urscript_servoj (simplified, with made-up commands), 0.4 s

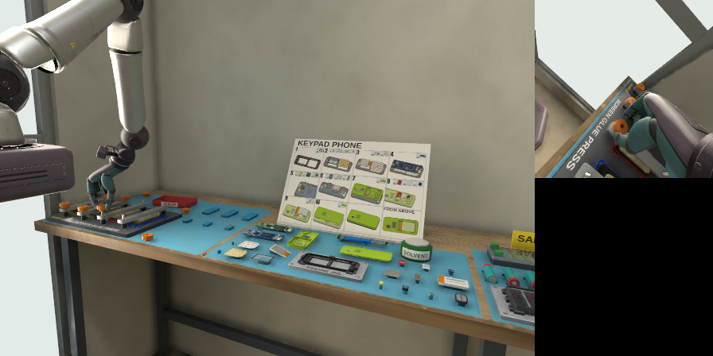R joints 3 52 17 110 -130 -32 42, 408 186 870, 0 0 -100, -19 98 0, 12, tips 16 28 124, 16 65 125, 6 45 62, -10 43 56, -22 42 51. Torso joints 765. Base. Camera -267 -685 1130, 89 43 -17, 44 -90 2
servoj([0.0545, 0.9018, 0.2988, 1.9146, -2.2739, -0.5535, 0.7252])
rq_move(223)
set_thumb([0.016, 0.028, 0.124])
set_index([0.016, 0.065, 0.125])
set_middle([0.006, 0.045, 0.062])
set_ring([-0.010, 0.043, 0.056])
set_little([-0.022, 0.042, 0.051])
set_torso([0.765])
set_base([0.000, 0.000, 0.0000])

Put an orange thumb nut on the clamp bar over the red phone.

servoj([0.1002, 0.9360, 0.3422, 1.9401, -2.1801, -0.4616, 0.6863])
rq_move(255)
set_thumb([0.018, 0.045, 0.119])
set_index([0.017, 0.050, 0.120])
set_ring([-0.010, 0.043, 0.055])
set_little([-0.021, 0.042, 0.051])
set_base([0.000, 0.000, 0.0005])
